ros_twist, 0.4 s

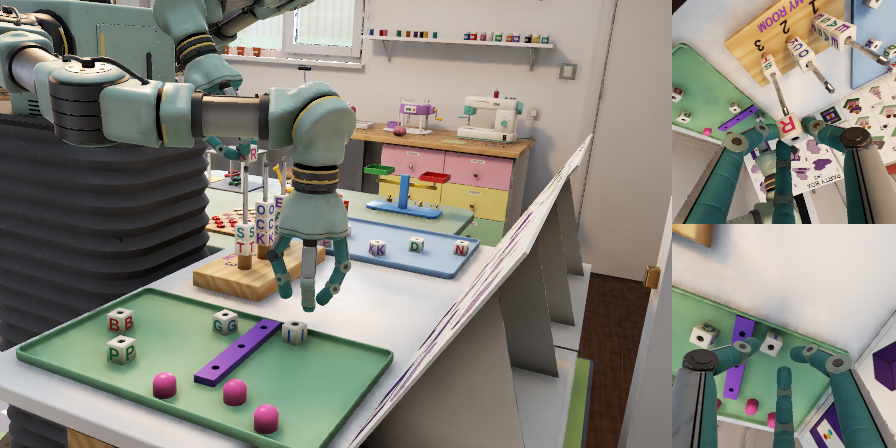R 631 -263 72, 0 0 -100, 99 -15 0, 33, tips 0 -39 147, 15 8 147, -15 9 146. L 434 -134 236, 50 -1 -87, 2 100 0, 21, tips 0 30 148, 11 -7 148, -11 -7 148. Base. Camera 959 -946 395, -38 88 -28, 91 41 5

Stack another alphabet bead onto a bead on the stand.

right_twist: {linear: {x: 0.000, y: 0.000, z: 0.000}, angular: {x: 0.00, y: 0.00, z: 0.00}}
right_gripper: {position: 0.033}
right_thumb: {thumb_x: 0.000, thumb_y: 0.000, thumb_z: 0.000}
right_index: {index_x: 0.000, index_y: 0.000, index_z: 0.000}
right_middle: {middle_x: 0.000, middle_y: 0.000, middle_z: 0.000}
left_twist: {linear: {x: 0.001, y: 0.001, z: -0.067}, angular: {x: 0.01, y: -0.02, z: -0.03}}
left_gripper: {position: 0.007}
left_thumb: {thumb_x: 0.000, thumb_y: 0.000, thumb_z: 0.000}
left_index: {index_x: 0.000, index_y: 0.000, index_z: 0.000}
left_middle: {middle_x: 0.000, middle_y: 0.000, middle_z: 0.000}
cmd_vel: {linear: {x: 0.000, y: 0.000}, angular: {z: 0.000}}
